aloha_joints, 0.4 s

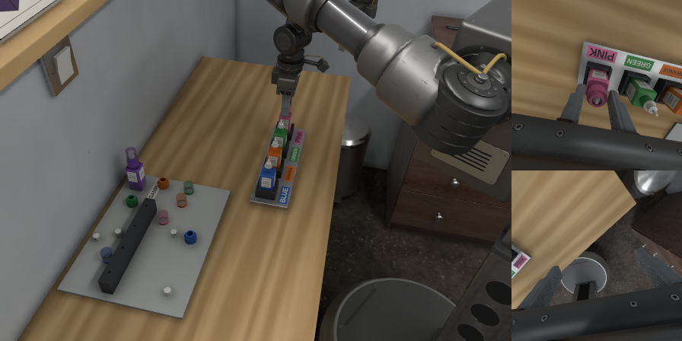R joints 107 33 -112 99 -75 12 155, 541 -265 204, 0 0 -100, 0 -100 0, 110. L joints 104 -5 -131 82 -50 19 -151, 545 32 107, 0 0 -100, -50 87 0, 34. Torso joints 766. Base. Camera -69 847 815, 48 -55 -68, -73 -68 3
[1.812, -0.082, -2.286, 1.439, -0.867, 0.327, -2.636, 0.31, 1.870, 0.578, -1.956, 1.727, -1.318, 0.214, 2.698, 1.00, 0.766, 0.000, 0.000, 0.000]

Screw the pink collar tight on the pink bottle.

[1.745, -0.043, -2.155, 1.406, -1.013, 0.265, -2.040, 0.31, 1.870, 0.578, -1.956, 1.727, -1.318, 0.213, 2.699, 1.00, 0.766, 0.000, 0.000, 0.000]
